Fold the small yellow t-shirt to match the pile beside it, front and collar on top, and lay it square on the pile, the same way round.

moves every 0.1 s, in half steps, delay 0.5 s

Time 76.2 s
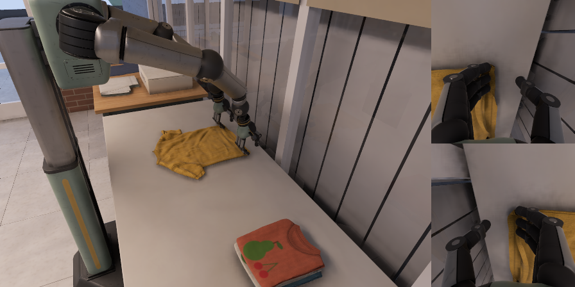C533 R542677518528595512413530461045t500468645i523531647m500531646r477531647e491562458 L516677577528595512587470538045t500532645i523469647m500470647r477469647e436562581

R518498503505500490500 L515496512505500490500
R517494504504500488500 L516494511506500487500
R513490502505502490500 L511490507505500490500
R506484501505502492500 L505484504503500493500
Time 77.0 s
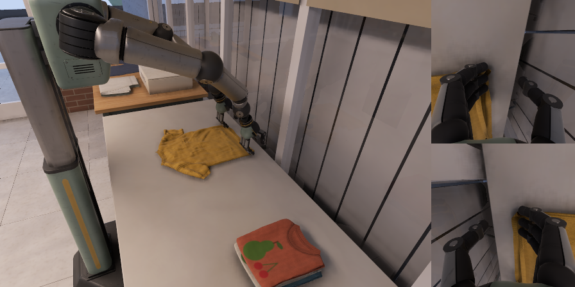C533 R549676520538591517417542464054t500463645i523535646m500535646r477536647e491563456 L522676581538591517583458536054t500537645i523465647m500465647r477465647e436563582

R495442496497500507500 L494442499497500507500
R491446494495500510500 L489446497495500510500
R487446489496500512500 L483446496494500513500
R480446486496500512500 L478446495494500513500
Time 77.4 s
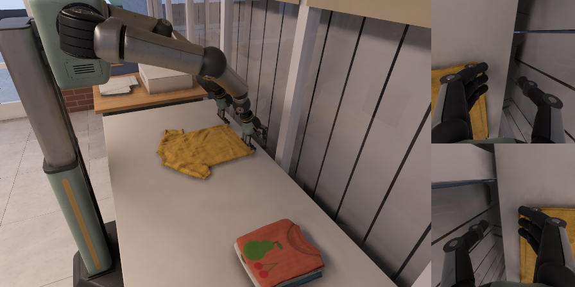C533 R550668520540590517417544464055t500463645i523535646m500535646r477536647e494557453 L523668581540590518582456536054t500537645i523465647m500465647r477465647e435557587

R472446482494500513500 L471446492495500510500
R468444478494500513500 L466446490496500512500
R463444474495500510500e506458480 L460444489496498512500
R460444468495500510500e506458475 L455444488494498513500
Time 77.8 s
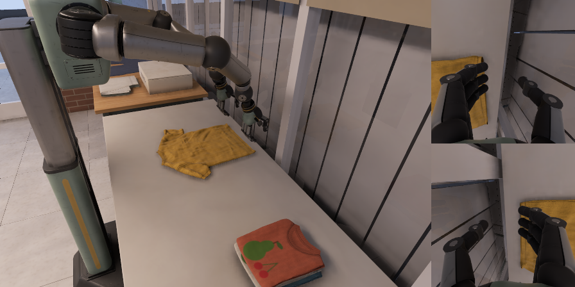C533 R548656519534593515415537463055t500463645i523535646m500535646r477536647e497548450 L521656581534593515585463537054t500537645i523465647m500465647r477465647e435549590

R453444465494500513500e505462474 L449444486494500513500e487460517
R448444464494500513500e503464470 L444444485496500512500e485458521
R444442462496500512500e501464464 L438442484496500512500e480462521
R440444455496500512500e499466461 L433444482494500513500e477466524
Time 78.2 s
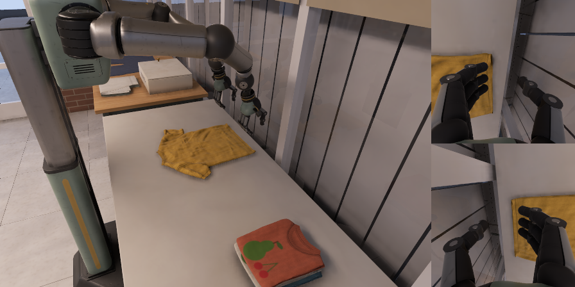C533 R542644514526596511412529462055t500463645i523535646m500535646r477536647e498539445 L514644579526596512588472539054t500537645i523465647m500465647r477465647e433541595

R434442454494500513500 L429442480494500513500
R430442451494500513500 L426442479493500511500
R426442449494500513500 L422442480493500511500e471448518
R426444449496500512500e489450460 L421444478496500512500e472444512
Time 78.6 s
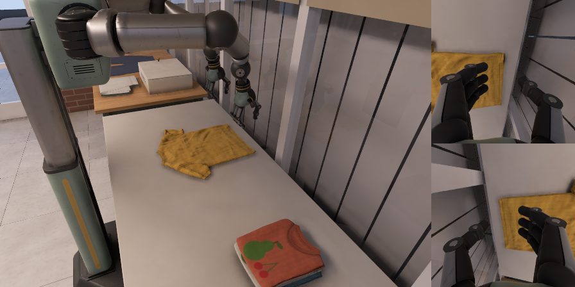C533 R531632506518598508410519461055t500463645i523535646m500535646r477536647e499530436 L502632576517598508590481539054t500537645i523465647m500465647r477465647e428532600

R432448450495500510500e487448463 L424446479496500512500e473446510
R440456455496500509500e487456471 L432456481495500510500e474456507
R449464466496500509500e486460478 L447464486495500508500e478468506
R460472473497500507500e490472483 L459472490497500507500e483474503
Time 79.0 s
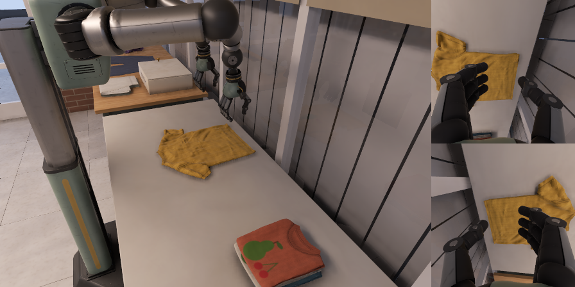C533 R516620496509600504409510460055t500463645i523535646m500535646r477536647e498523425 L486620572509600504591490540054t500537645i523465647m500465647r477465647e420523606

R472482482498500504500 L470482493e492476498
R483488487 L480490494499500503500e497480495
R491494494499500503500 L491494496
hold
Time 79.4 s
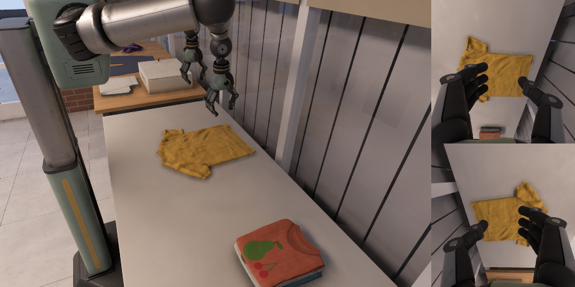C533 R503610486503600501408503460055t500463645i523535646m500535646r477536647e495512417 L471610568503600501592497540054t500537645i523465647m500465647r477465647e413513609

hold
hold
hold
hold
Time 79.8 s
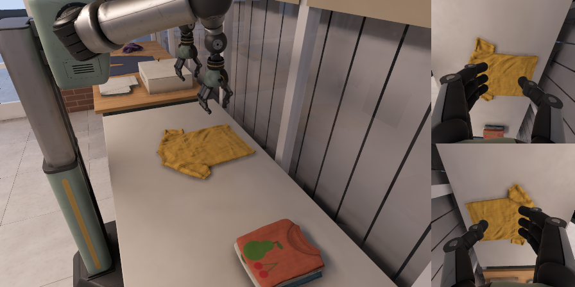C533 R499608483500600500408500460055t500463645i523535646m500535646r477536647e494510414 L467608567500600500592500540054t500537645i523465647m500465647r477465647e411508609

hold
L499500498
R498498501
hold
hold
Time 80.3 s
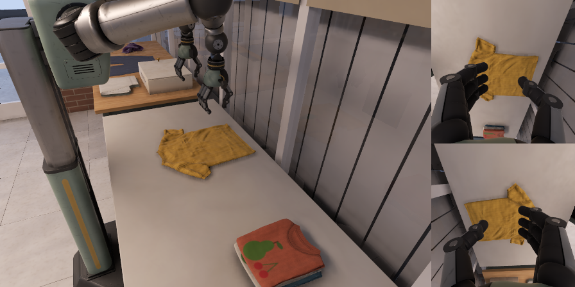C533 R499608483500600500408500460055t500463645i523535646m500535646r477536647e494510414 L467607567500600500592500540054t500537645i523465647m500465647r477465647e411508609

hold
R497502499 L497500499
R497512499e500512504 L497510499e503514498
R497524499e500526504 L497524499e503528498
R497534499e501538502 L499536498e503538498
R497544499e502546503 L499544498e506544499
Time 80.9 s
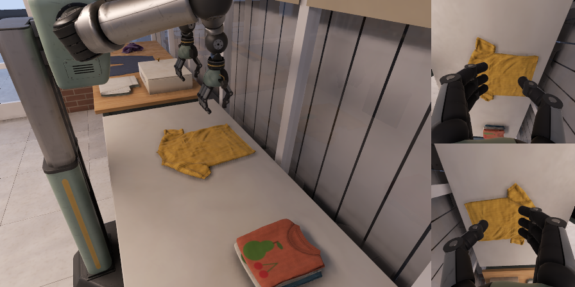C533 R499608483500600500408500460055t500463645i523535646m500535646r477536647e494510414 L467608567500600500592500540054t500537645i523465647m500465647r477465647e412508609

R499550498e503548505 L497548499e506548499
R499544498e502544503 L497544499e504544500
R497536499e502540503 L497538499e503540498
R496536498e499538503 L497536499e503540498
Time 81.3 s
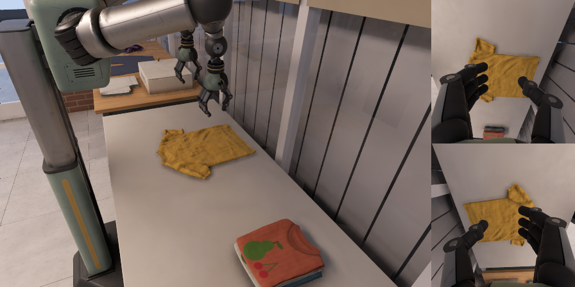C533 R498613483500600500408500460055t500463645i523535646m500535646r477536647e494515414 L467613567500600500592500540054t500537645i523465647m500465647r477465647e412513609

R497540499e500542504 L497538499e503542498
R497540499e502544503 L497540499e503544498
R497538499e502542503 L499538498e503542498
R499538498e501540502 L499538498e503542498
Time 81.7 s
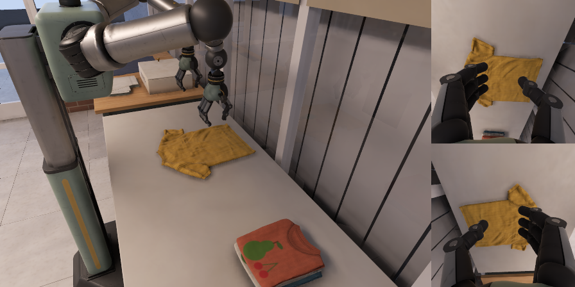C533 R499624483500600500408500460055t500463645i523535646m500535646r477536647e494524415 L467624567500600500592500540054t500537645i523465647m500465647r477465647e412523609

R499536498e499540503 L497536499e502540499
R497538499e502542503 L497540499e502542499
R497538499e502542503 L497538499e503542498
R497534499e499538503 L497534499e503538498
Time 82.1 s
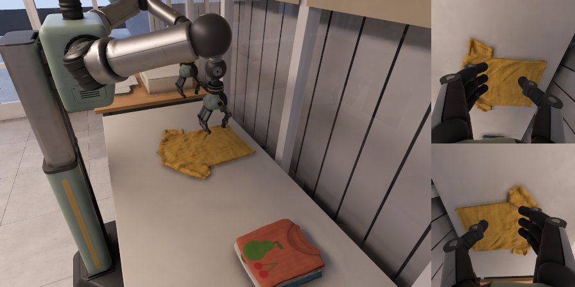C533 R498632483500600500408500460055t500463645i523535646m500535646r477536647e494533415 L467632567500600500592500540054t500537645i523465647m500465647r477465647e412532609

R497528499e498536501 L497528499e501536497
R497518499e498528501 L497518499e501528497
hold
hold
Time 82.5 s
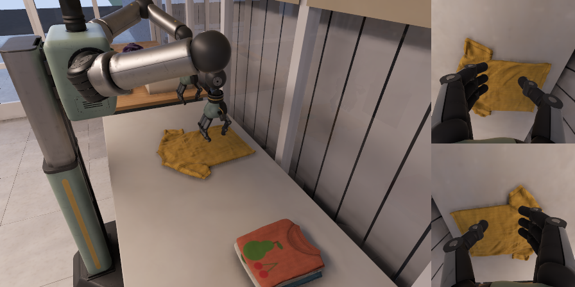C533 R498641483500600500408500460055t500463645i523535646m500535646r477536647e494542415 L467641567500600500592500540054t500537645i523465647m500465647r477465647e412541609

R497500499
hold
hold
R497502499500498500500t500502500i500498500m500498500r500497500 L496502498t500497500i500503500m500503500r500502500
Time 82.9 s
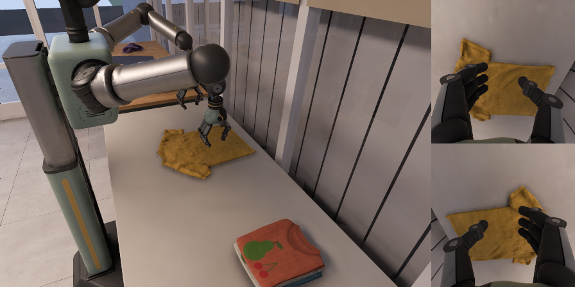C533 R499645483500600500408500460055t500463645i523535646m500535646r477536647e494547414 L467645567500600500592500540054t500537645i523465647m500465647r477465647e411546609

R494504499500494500500t500505500i500495500m500495500r500495500 L493504497500498500500t500495500i500505500m500505500r500505500
R492506498500488500500r500495500 L492508495500494500500t500495500i500505500m500505500
R489510497500482500500t500505500i500495500m500495500r500495500 L489510493500492500500t500495500i500505500m500505500r500505500
R486516497500474500500t500505500i500495500m500495500r500494500 L485514491500490500500t500495500i500505500m500505500r500505500
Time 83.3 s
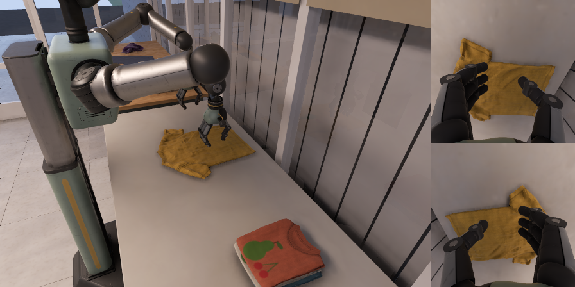C533 R499645483500600500408500460055t500463645i523535646m500535646r477536647e494547414 L467645567500600500592500540054t500537645i523465647m500465647r477465647e412546609

R483520496499468498500t500502500i500499500m500499500r500499500 L482518490500488500500t500498500i500501500m500501500r500501500
R482520494499466498500t500504499i500498500m500498500r500498499 L479522489498488501500t500494498i500503499m500503499r500503499
R481522495500464500500t500501500r500498500 L478524490498486501500t500498500i500502500m500502500r500502500
R482522497500464500500t500502500r500498500 L477522489500486500500t500495499i500503499m500503499r500503499
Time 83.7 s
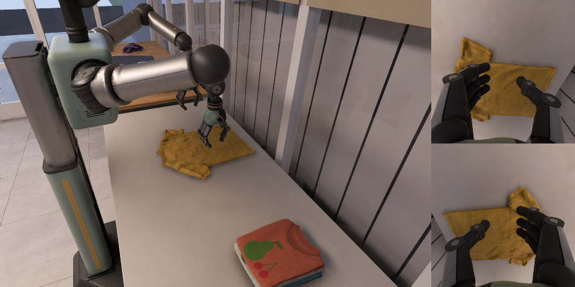C533 R497647483500600500412500452046t500467645i523530647m500531647r477531647e494548414 L466647566500600500590500543045t500532645i523470647m500470647r477469647e412547609

R481522495500464500500t500507498i500497499m500497499r500496499e502502508 L476522487500486500500t500500501i500501500m500501500r500501500
R481522495500464500500t500501500i500499500m500499500r500499500 L478522488500486500500
R481522495498464501500t500502500i500499500m500499500r500498500 L478522488501486502500
R481524495498464501500t500498501r500501501 L478522488500486500500
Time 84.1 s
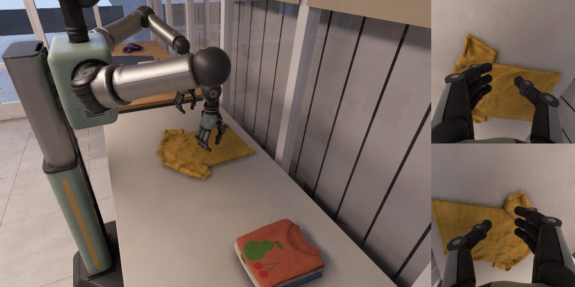C533 R494651482500600499427500432040t500471645i523528647m500528647r477527646e495550415 L462651564500600499586501552037t500528644i523473646m500473646r477473646e411550610

R481524495500462500500r500501500 L478524488498486501500
R481522495500462500500 L477524489498486501500
R481520495500464500500 L478522488500486500500
R481522495500464500500 L478522488500486500500
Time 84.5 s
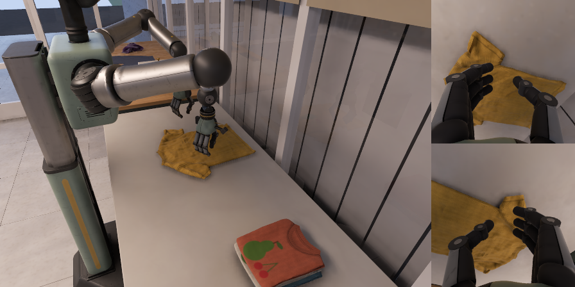C533 R490657481500600499449499414035t500474644i523526646m500527646r477525646e495551417 L457657562499600499579501561036t500528645i523474646m500474646r477474646e412554611

R481524495500464500500 L478522488500486500500
R481522495500464500500 L478522488500486500500e504512500
R481522495500464500500 L477522489500486500500
R481522495498464501500 L478522488500486500500
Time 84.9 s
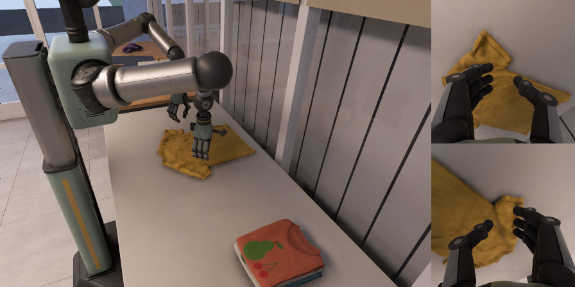C533 R486662480500600499475499403036t500473645i523526646m500526646r477526646e496553418 L453662559499600499572502569036t500528645i523474646m500474646r477474646e412558612

R481522495498464501500 L478522488498486501500
R483520496500464500500 L479522489498486501500
R483520496500466500500e505528497 L480520491500486500500
R485516495500474500500 L482516490500490500500
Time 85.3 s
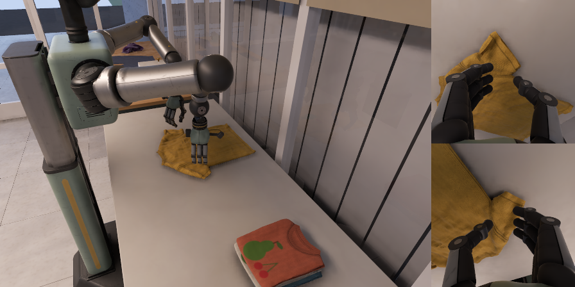C533 R483667480500600498502498400036t500472645i523526646m500526646r477526646e497556420 L448667557499600498565502576036t500528645i523474646m500474646r477474646e413561612

R488512496500480500500 L488512491500492500500
R492508498500486500500 L491506494500494500500
R494506499500492500500 L493504497
hold
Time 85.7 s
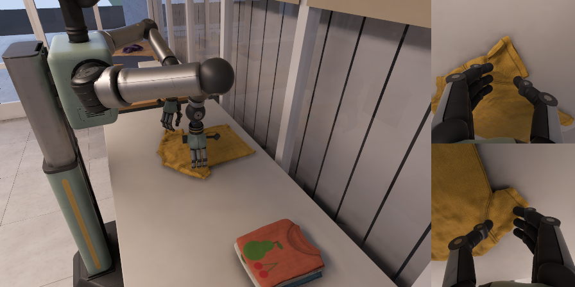C533 R479672479500600498529498404036t500472645i523526646m500526646r477526646e498560422 L444672554499600497556503583036t500528645i523474646m500474646r477474646e413565613

R497498499 L497500499
R497498499
hold
hold
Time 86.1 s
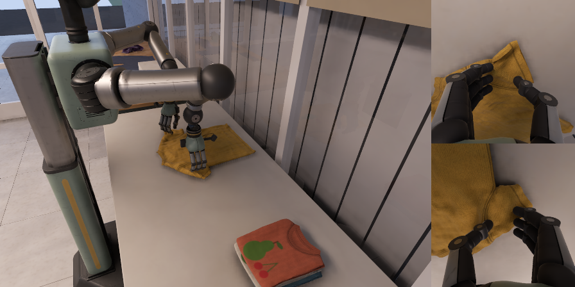C533 R477674478501600498540498408036t500472645i523526646m500526646r477526646e498562422 L442674553499600497552503585036t500528645i523474646m500474646r477474646e413567612

R497504499 L499504498
R497508499 L499508498
R499510498 L497510499
R500510500 L498510501
R500510500 L498510501
R499510498 L497510499
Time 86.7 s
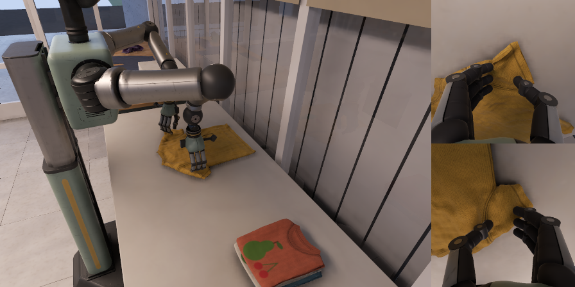C533 R477675478501600498540498408036t500472645i523526646m500526646r477526646e498562422 L442675553499600497552503585036t500528645i523474646m500474646r477474646e413567612

R497510499 L497510499
R497510499 L499510498
R497510499 L499510498
hold
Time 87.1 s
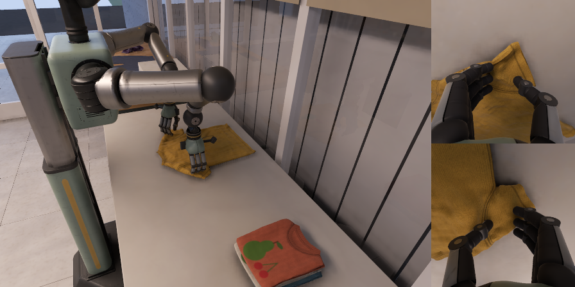C533 R477677479500600498540498408036t500472645i523526646m500526646r477526646e498564423 L442677553499600497552503585036t500528645i523474646m500474646r477474646e413569612

hold
hold
hold
hold
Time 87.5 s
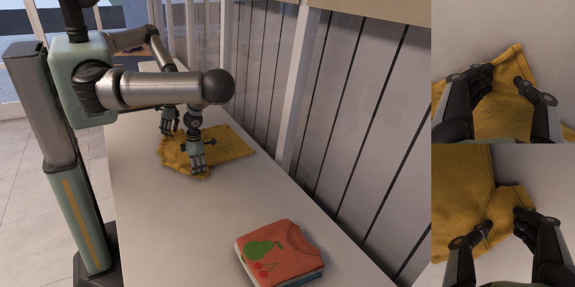C533 R477680478501600498540498408036t500472645i523526646m500526646r477526646e499566423 L442680553499600497552503585036t500528645i523474646m500474646r477474646e414571612

R499500498 L498500501
R499502498 L498502501
L497502499
L499502498
R497502499 L499502498
hold
R500500500 L497502499
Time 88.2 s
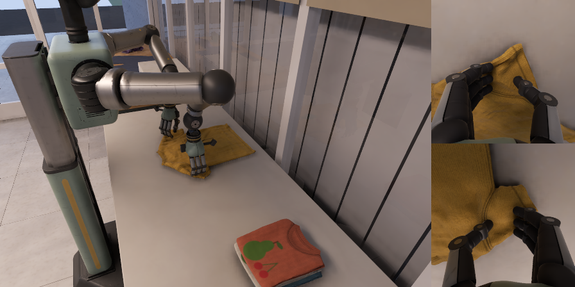C533 R477680478501600498540498408036t500472645i523526646m500526646r477526646e499566423 L442680553499600497552503585036t500528645i523474646m500474646r477474646e414571612

R501500497
R499500494 L497500502
R498500489 L496500505
R497500488 L494502506
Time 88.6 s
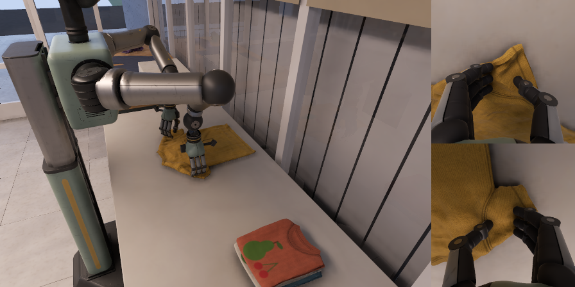C533 R477680478501600498540498408036t500473645i523526646m500526646r477526646e499567423 L442680553499600497552503585036t500528645i523474646m500474646r477474646e414571612

R498500489 L494502506t500500499
R498500489 L494500509
R500502488 L494500509
R498500489 L495500508t500501500
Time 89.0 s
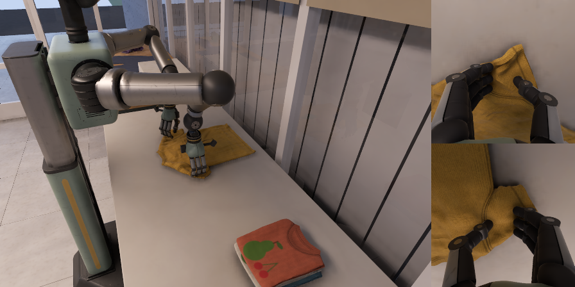C533 R477680478500600498540498408036t500472645i523526646m500526646r477526646e499567422 L442681554499600497552503585036t500528645i523474646m500474646r477474646e413571612

R498500489 L496500505
R500502488 L496502505t500502501
R500500488 L496500505
R497500488 L495500508
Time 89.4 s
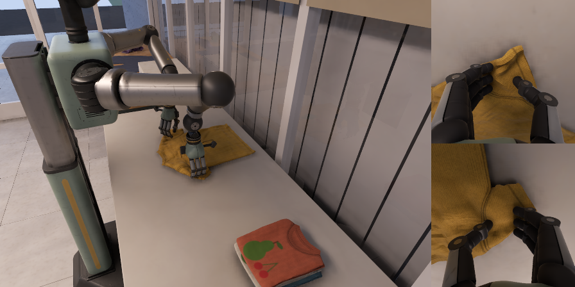C533 R477681475500600498540498408037t500472645i523526646m500526646r477526646e498567420 L441681555499600497552503585035t500527644i523474646m500474646r477474646e412571614

R496502490t500501500 Lt500502501
Rt500502500 L497502502t500502501
hold
R499500498 Lt500503501
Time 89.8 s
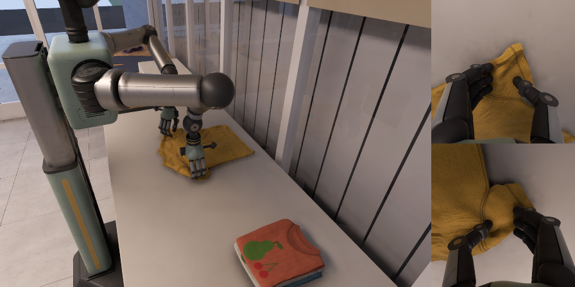C533 R477681474501600498540498408037t500471645i523526646m500526646r477526646e498567418 L441681556499600497552503585035t500527644i523474646m500474646r477474646e411571614

hold
Rt500503500
R499500498499498498500
L497500502
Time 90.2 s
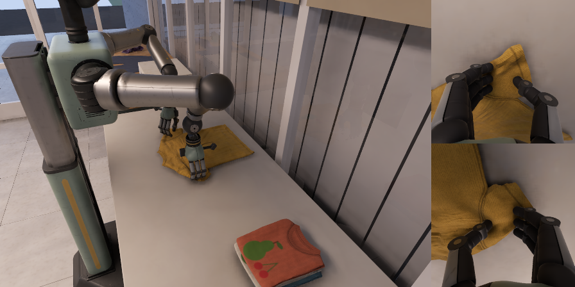C533 R477680472500600498540498408037t500471645i523526646m500526646r477526646e498567417 L441681557499600497552503585035t500527645i523474646m500474646r477474646e410571615

R499496498e500506500 L497496502
R499488498e499506491 L497490499t500503501
R499478498e498504492 L499482498t500503501
R499472498e498494492 L499474498t500501500
R497466499t500500499e497488495 L499468498501498502500t500499499
R498468501t500499500 L499466498501494502500t500498499
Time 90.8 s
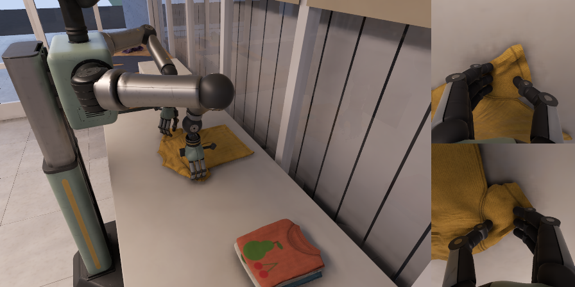C533 R477680472501600498540498409036t500472645i523526646m500526646r477526646e498567416 L440680558499600497552503585036t500528645i523474646m500474646r477474646e410571615

R500478500497500499500 L499468498500488500500
R499486498 L504470500500478500500t500499500
R500490500 L512472500500468500500
R501494497 L519472500500462500500
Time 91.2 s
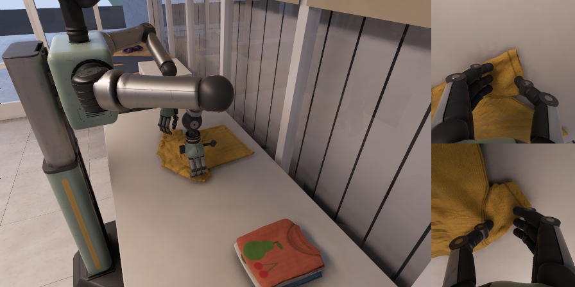C533 R477674472501600498540498409035t500473645i523526646m500526646r477526646e497566414 L440675557498600498551503586037t500529645i523474646m500474646r477474646e409568615

R502494496 L525472499501462502500
R504494495 L534472498501460502500
R506494494 L542474500500460500500
R506496494 L548476501500462500500e519486486
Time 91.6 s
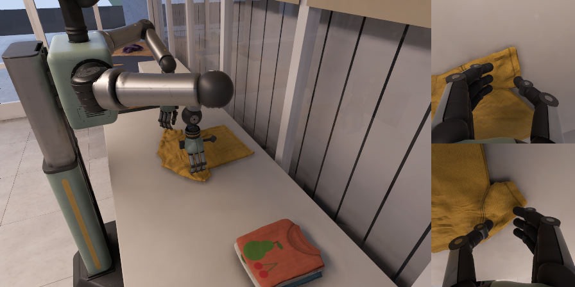C533 R477671472501600497540496409036t500473645i523526646m500526646r477526646e497564414 L442669557499600497537503593036t500528645i523474646m500474646r477474646e408564616

R506496494 L554476500500462500500e527484479
R506496491 L563476499502460499500
R508496490 L568476500502460499500
R511496491 L574478499500460500500
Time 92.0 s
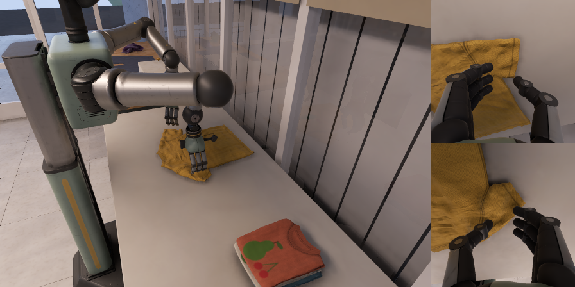C533 R479670471501600497540496409036t500473645i523526646m500526646r477526646e497563412 L450663558499600497505503600036t500528645i523474646m500474646r477474646e410562614

R511496491 L579480499500460500500e543482462
R511498491 L583482501502462499500e546474456
R512498488 L585482502501464497500e546486453
R510498489 L580486500499468498500
